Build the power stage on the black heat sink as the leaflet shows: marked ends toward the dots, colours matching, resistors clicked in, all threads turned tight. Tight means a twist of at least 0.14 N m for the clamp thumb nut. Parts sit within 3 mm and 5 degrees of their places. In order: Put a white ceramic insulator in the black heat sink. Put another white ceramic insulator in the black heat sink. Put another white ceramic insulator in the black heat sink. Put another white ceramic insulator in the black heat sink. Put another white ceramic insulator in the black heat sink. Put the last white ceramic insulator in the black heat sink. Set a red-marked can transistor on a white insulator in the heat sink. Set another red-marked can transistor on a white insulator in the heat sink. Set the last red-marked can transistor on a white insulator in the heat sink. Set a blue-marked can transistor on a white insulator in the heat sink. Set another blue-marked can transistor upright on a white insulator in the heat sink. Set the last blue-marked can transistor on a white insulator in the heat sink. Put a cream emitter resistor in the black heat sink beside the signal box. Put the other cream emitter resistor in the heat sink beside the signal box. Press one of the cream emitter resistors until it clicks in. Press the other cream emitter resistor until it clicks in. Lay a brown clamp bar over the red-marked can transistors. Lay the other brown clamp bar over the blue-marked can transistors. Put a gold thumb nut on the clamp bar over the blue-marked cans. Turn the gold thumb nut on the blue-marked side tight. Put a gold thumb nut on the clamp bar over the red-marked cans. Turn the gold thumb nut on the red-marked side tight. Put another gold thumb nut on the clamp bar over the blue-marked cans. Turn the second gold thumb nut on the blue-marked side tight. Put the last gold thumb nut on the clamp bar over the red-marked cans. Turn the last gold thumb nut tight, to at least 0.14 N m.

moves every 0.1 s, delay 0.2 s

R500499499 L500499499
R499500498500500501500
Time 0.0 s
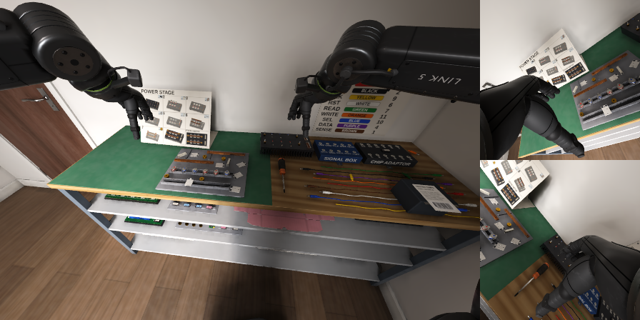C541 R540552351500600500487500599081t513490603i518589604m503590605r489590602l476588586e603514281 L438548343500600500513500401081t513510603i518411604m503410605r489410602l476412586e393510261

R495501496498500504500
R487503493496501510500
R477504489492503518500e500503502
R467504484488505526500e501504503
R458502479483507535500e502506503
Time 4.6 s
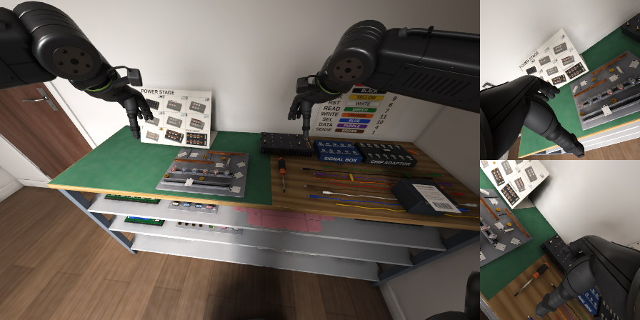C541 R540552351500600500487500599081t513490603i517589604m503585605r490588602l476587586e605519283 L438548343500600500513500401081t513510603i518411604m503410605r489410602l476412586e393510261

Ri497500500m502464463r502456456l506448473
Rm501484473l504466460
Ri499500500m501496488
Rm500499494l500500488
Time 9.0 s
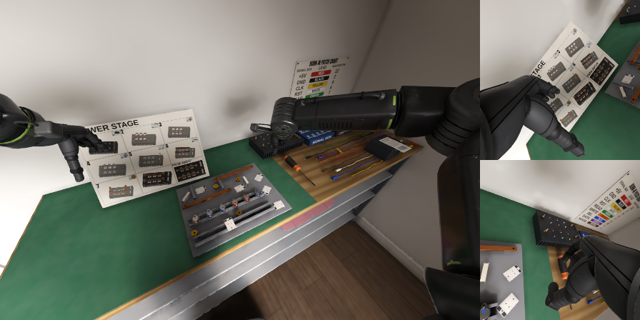C541 R529591369500600499530501595017t513519593i514560593m505537561r492534554l482533549e584527305 L412561317501600500513500401081t513510603i518411604m503410605r489410602l476412586e373535233

R489559518501514500500t500494499e463533522 L487506485
R492556513501510500500r500500501e470533517 L494502492
R496546507
R499533503 L501499498
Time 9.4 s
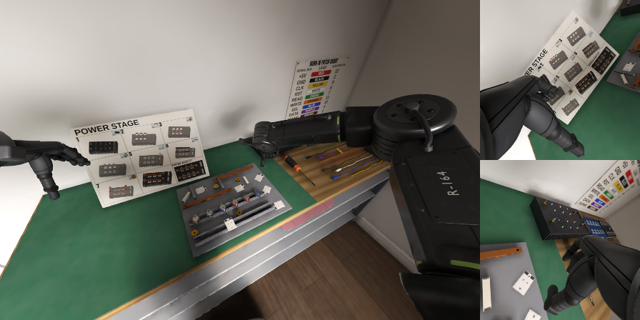C541 R525611375500600499546501589031t513509592i513569592m505537562r492534555l482533550e571537313 L406563311501600500513500401081t513510603i518411604m503410605r489410602l476412586e371544227

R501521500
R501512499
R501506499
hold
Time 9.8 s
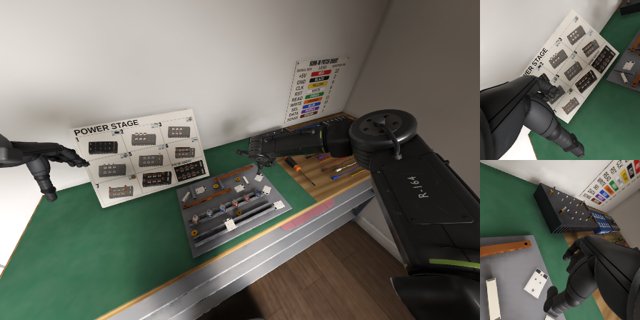C541 R524621376500600499547501588032t513509592i513570592m505537563r492534555l482533550e568542314 L406563311500600500513500401081t513510603i518411604m503410605r489410602l476412586e371544227

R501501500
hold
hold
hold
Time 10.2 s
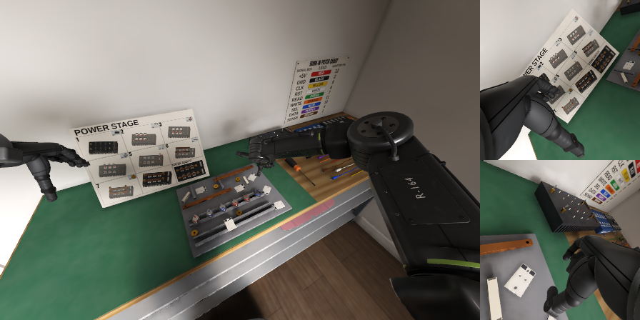C541 R524621376500600500547500588032t513509592i513570592m505537563r492534555l482533550e568543315 L406563311500600500513500401081t513510603i518411604m503410605r489410602l476412586e371544227

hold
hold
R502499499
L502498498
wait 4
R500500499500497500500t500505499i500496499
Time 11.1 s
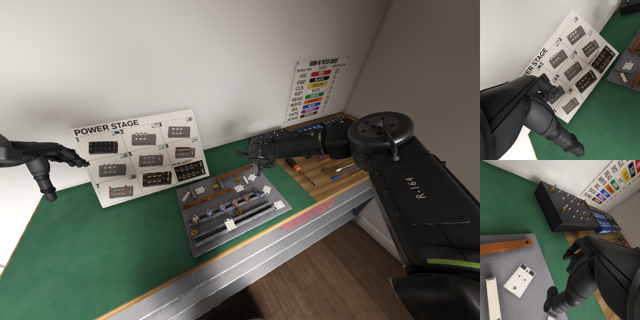C541 R525621376500600500547500588032t513509592i513570592m505537563r492534555l482533550e568543315 L406563311500600500513500401081t513510603i518411604m503410605r489410602l476412586e371544227

R499500499500493500500
R498499499500487500500i501496499
R497499498501483500500i500499500e514506497
R497499498501480500500t501506499i501494499m500500499r500500499l500500499
R497500498500478501500t500501500i500498500m500499500r500500501l500500501
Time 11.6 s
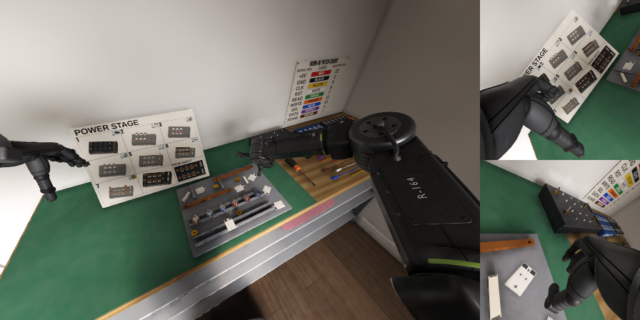C541 R524621376500600500539500592026t513513591i513566591m505537563r492534555l482533550e571543314 L406563311500600500513500401081t513510603i518411604m503410605r489410602l476412586e371544227

R496500499500477501500t501504499i501494499m500500499r500500499l501500500
R496499499500477501500t500498500i500502500m500500501r500500501l500500501
R495499499500477500500
R495499498500477500500i499503501
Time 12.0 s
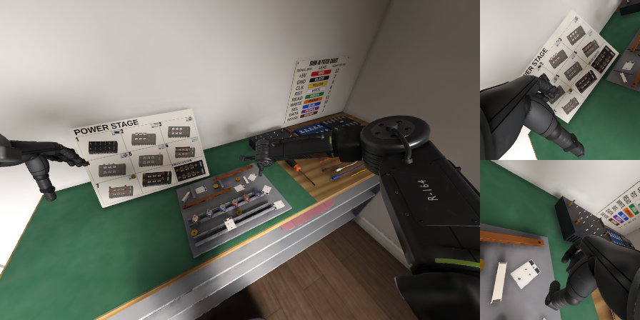C541 R522621376500600500514500599020t513517590i514561591m505536562r492534555l482533550e576544313 L406563311500600500513500401081t513510603i518411604m503410605r489410602l476412586e371544227

R495499498501477500500e508499497
R496499498501477501500e506498498
R496499499500477501500m500500499e505498498
R496500499500477500500e506504498
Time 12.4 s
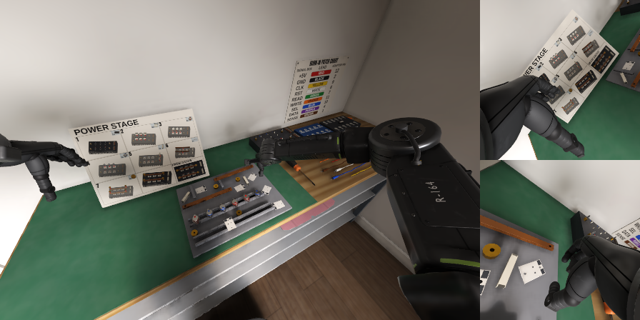C541 R520621376500600500487500599023t513515590i513564591m505537563r492534556l482533550e579544311 L406563311500600500513500401081t513510603i518411604m503410605r489410602l476412586e371544227

R496500499500477500500e507508498
R496500498500477500500e507510498
R496499498500477501500e504506499
R495499498500477501500r500500499
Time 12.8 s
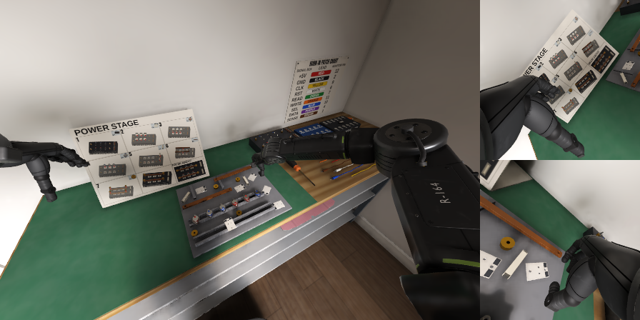C541 R519622376500600500461500592023t513515590i513564592m505537562r492534556l482533550e581546311 L406563311500600500513500401081t513510603i518411604m503410605r489410602l476412586e371544227

R495499499500477500500
R495499499501477500500
R496499499501477500500
R496500499500477500500
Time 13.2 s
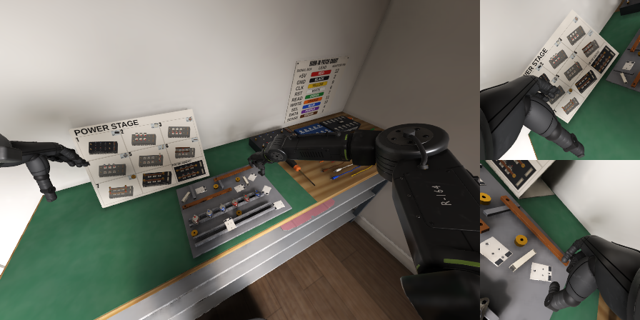C541 R517621376500600500438500578023t513515590i513564592m505537562r492534555l482533550e582548311 L406563311500600500513500401081t513510603i518411604m503410605r489410602l476412586e371544227

R496501498500478501500
R496502498500479501500
R497506498501484501500
R498509498501489500500
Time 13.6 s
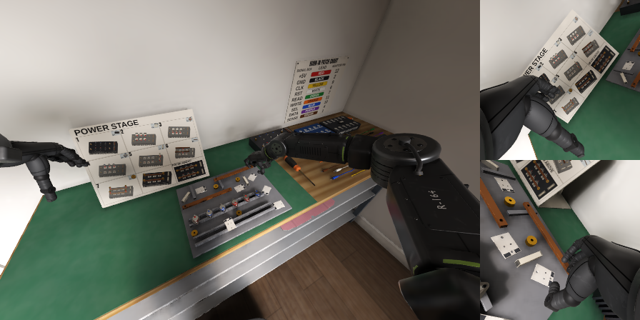C541 R515622376500600500420500560023t513515590i513564592m505537562r492534555l482533550e582555311 L406563311500600500513500401081t513510603i518411604m503410605r489410602l476412586e371544227

R499510499
R500507499500497500500
R501504499
hold
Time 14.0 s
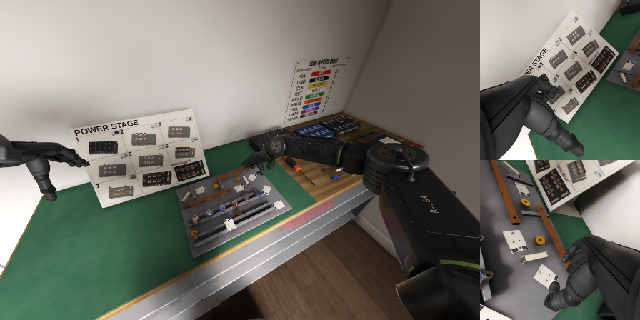C541 R514624375499600500413499549023t513515590i513564592m505537562r492534555l482533550e581559311 L406563311500600500513500401081t513510603i518411604m503410605r489410602l476412586e371544227

hold
hold
R500505500
R500511500
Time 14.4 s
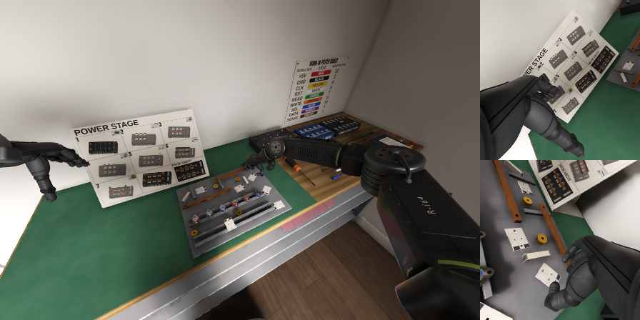C541 R514625375499600500413499549023t513515590i513564592m505537562r492534555l482533550e581559311 L406563311500600500513500401081t513510603i518411604m503410605r489410602l476412586e371544227

R500515500
R500516499
R500513499
R500509499e495502502
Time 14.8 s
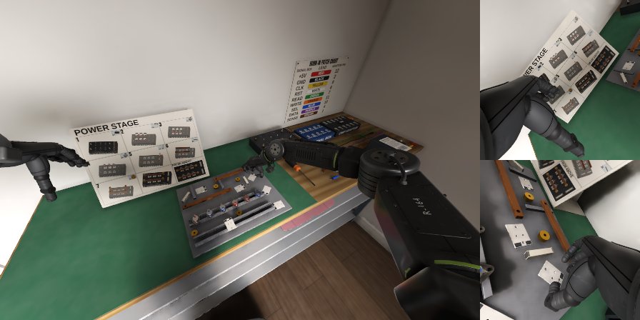C541 R514630376499600500413500549023t513515590i513564592m505537562r492534555l482533550e580562311 L406563311500600500513500401081t513510603i518411604m503410605r489410602l476412586e371544227

Re496502502
R501502499
hold
hold
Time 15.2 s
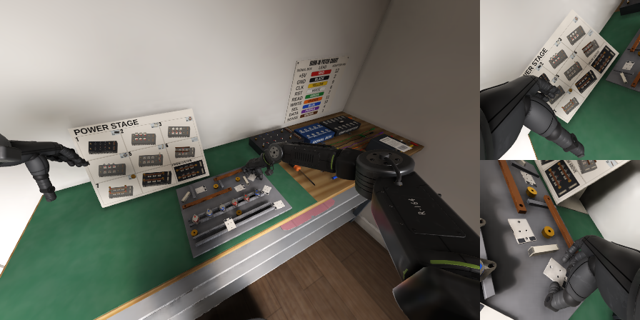C541 R514632376499600500413499549023t513515590i513564591m505537562r492534555l482533550e579562312 L406563311500600500513500401081t513510603i518411604m503410605r489410602l476412586e371544227

R501500499
Rt500502500i500497500
Rt501504500i501495500
hold
Rt500503500i500495500
Rt500502500i500496500 L501499499
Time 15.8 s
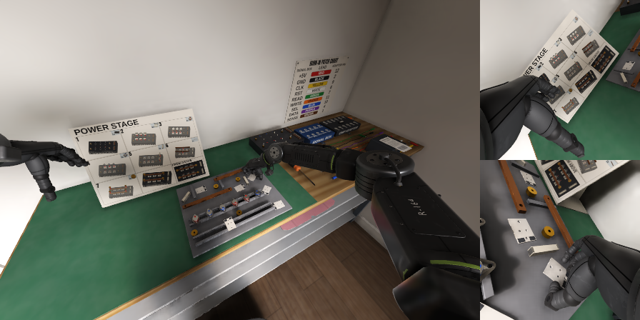C541 R514632376499600500413499549019t514517590i514561591m505537562r492534555l482533550e579563311 L406563311500600500513500401081t513510603i518411604m503410605r489410602l476412586e371544227

Rt500502500i500496500
Rt500503500i500496500
Rt500499500i500499500
Rt500503499i500497499m500500499r500500499l501500499
